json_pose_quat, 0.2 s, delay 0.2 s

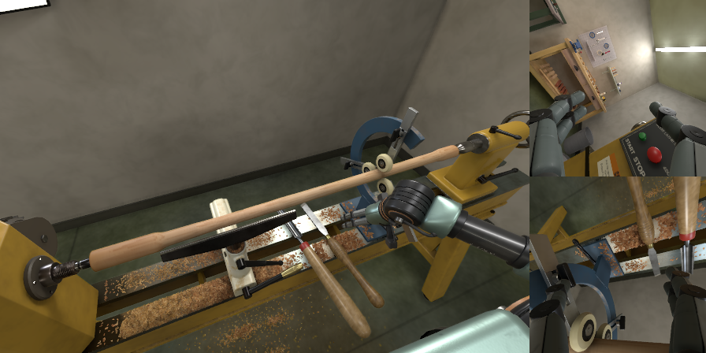R 420 -433 1070, 40 -22 -89, 27 96 -12, 126, tips 0 -76 145, 12 74 147, -12 74 147. L 65 592 1053, 13 96 26, 38 -29 88, 90, tips 0 54 146, 12 -53 146, -12 -52 147. Base. Head -17 46. Camera 126 -24 1659, 67 -20 -72, -29 -96 0
{"right": {"position": [0.420, -0.433, 1.070], "rotation": [0.216, 0.120, 0.965, -0.088], "gripper": 0.126, "thumb": [0.000, -0.076, 0.145], "index": [0.012, 0.074, 0.147], "middle": [-0.012, 0.074, 0.147]}, "left": {"position": [0.065, 0.592, 1.053], "rotation": [0.116, -0.170, -0.584, -0.785], "gripper": 0.090, "thumb": [0.000, 0.054, 0.146], "index": [0.012, -0.053, 0.146], "middle": [-0.012, -0.052, 0.147]}, "base": [0.000, 0.000, 0.000], "head": [-0.299, 0.801]}

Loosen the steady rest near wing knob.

{"right": {"position": [0.424, -0.437, 1.088], "rotation": [0.205, 0.119, 0.966, -0.106], "thumb": [0.000, -0.074, 0.146]}, "left": {"position": [0.066, 0.592, 1.053], "rotation": [0.117, -0.170, -0.585, -0.785]}}
